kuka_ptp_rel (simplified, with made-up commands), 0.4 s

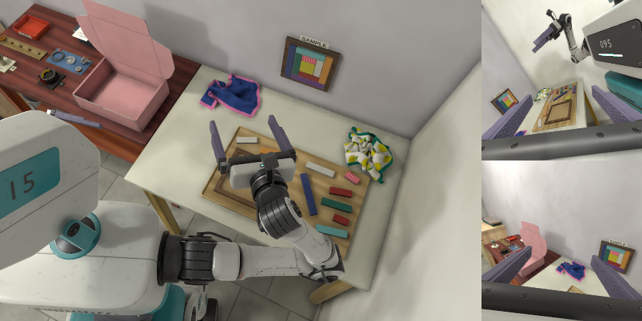R joints 14 69 67 141 -78 92 37, 333 -324 470, 92 30 -25, 27 -95 -15, 128. L joints 27 30 3 125 -61 87 -49, 318 78 337, -13 -98 -14, -94 17 -30, 128. Torso joints 335. Base. Camera -106 -339 1131, 46 2 -89, 5 -100 0

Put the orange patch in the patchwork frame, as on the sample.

R: PTP_REL {A1 0.05, A2 0.00, A3 0.08, A4 0.01, A5 0.07, A6 0.06, A7 0.03}
L: PTP_REL {A1 -0.02, A2 0.01, A3 0.04, A4 0.08, A5 0.02, A6 -0.02, A7 0.04}
SET_base({forward 0.1, left 0.0, turn_left -13.83})
